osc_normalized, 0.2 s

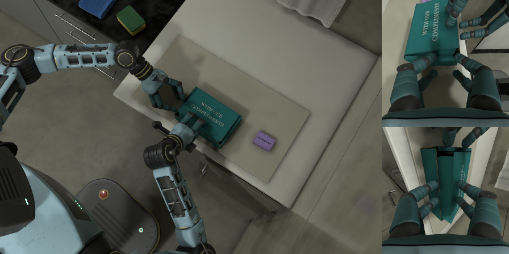R 518 -99 901, 71 8 -70, 69 8 72, 33, tips 19 -21 131, 19 28 131, -19 29 131, -19 -22 131. L 539 4 889, 8 -76 -64, -99 -10 0, 31, tips 19 24 131, 19 -23 131, -19 -24 132, -19 23 131. Base. Camera 251 -322 2045, 22 19 -96, 67 -75 0

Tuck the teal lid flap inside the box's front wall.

[0.018, 0.005, 0.020, 0.012, -0.032, 0.004, 0.73, 0.000, 0.040, -0.013, 0.000, -0.043, -0.014, 0.000, -0.049, -0.014, 0.000, 0.048, -0.014, 0.007, -0.028, -0.033, 0.000, 0.000, 0.000, 0.44, 0.000, 0.000, 0.000, 0.000, 0.000, 0.000, 0.000, 0.000, 0.000, 0.000, 0.000, 0.000, 0.000, 0.000, 0.000]
